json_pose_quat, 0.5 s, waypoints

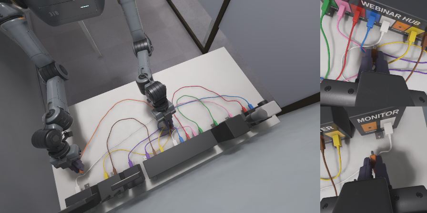R 726 -188 85, 55 3 -83, 5 -100 0, 11. L 684 256 88, 55 13 -82, 23 -97 0, 11. Base. Camera 812 149 794, -31 13 -94, 35 94 2
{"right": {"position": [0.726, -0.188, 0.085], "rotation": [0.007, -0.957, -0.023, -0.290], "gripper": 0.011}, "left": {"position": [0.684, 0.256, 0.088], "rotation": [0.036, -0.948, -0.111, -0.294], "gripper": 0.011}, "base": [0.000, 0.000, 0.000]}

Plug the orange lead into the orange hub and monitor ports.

{"right": {"position": [0.780, -0.188, 0.059], "rotation": [0.012, -0.955, -0.036, -0.294], "gripper": 0.000}, "left": {"position": [0.750, 0.219, 0.057], "rotation": [0.014, -0.953, -0.044, -0.300], "gripper": 0.000}, "base": [0.001, 0.000, 0.000]}
